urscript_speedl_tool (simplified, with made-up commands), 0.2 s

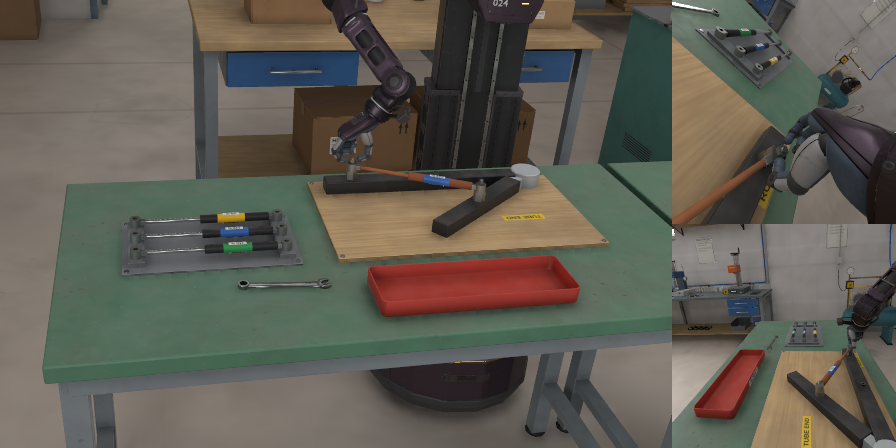R 83 777 1701, 1 100 0, -98 1 -22, 12, tips 14 22 90, 14 57 91, 6 36 61, -8 33 53, -17 32 47. Base. Camera 843, 3 48 88, 100 -6 0

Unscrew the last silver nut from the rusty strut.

speedl(in_tool([-0.002, -0.003, 0.000, 0.00, 0.00, 2.19]), a=5)
rq_move(235)
set_thumb([0.001, 0.020, 0.000])
set_index([0.000, -0.022, 0.000])
set_middle([0.000, 0.000, 0.006])
set_ring([0.000, 0.000, 0.011])
set_little([-0.001, 0.003, 0.007])
set_base([0.000, 0.000, 0.00])
